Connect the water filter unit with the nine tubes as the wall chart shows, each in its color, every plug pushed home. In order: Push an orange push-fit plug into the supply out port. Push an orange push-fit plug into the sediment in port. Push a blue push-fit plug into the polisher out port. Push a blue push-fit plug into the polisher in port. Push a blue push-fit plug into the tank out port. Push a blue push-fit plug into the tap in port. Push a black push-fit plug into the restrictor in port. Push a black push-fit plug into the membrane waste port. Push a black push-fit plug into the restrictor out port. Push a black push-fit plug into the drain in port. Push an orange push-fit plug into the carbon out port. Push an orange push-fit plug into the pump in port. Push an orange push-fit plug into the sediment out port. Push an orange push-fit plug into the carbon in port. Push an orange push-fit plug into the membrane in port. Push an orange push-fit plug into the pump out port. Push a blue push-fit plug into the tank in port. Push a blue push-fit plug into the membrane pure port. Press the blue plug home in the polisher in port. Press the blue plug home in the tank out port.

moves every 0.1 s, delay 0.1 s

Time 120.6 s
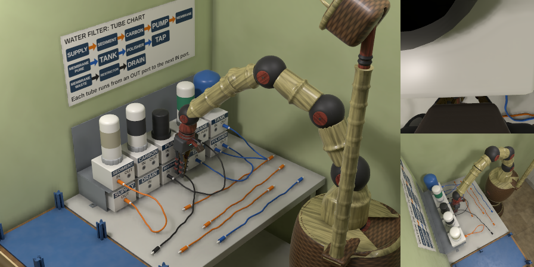C530 R482842771488598512569500573012e559710719

R501498500500500501500
R504499497500500500500
R505499497
hold
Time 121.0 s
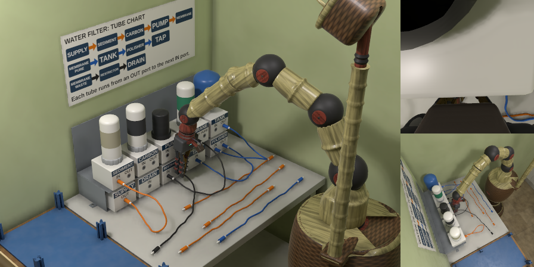C530 R482842771488598512569500573012e560708719

R505499497499500500500
hold
hold
R505499497499500499510
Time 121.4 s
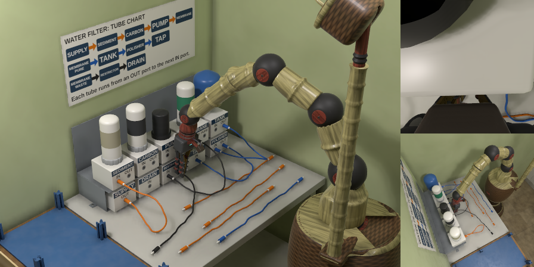C530 R482842771487598512569500573012e561707718

R505499497499500499508
hold
hold
R502499499
hold
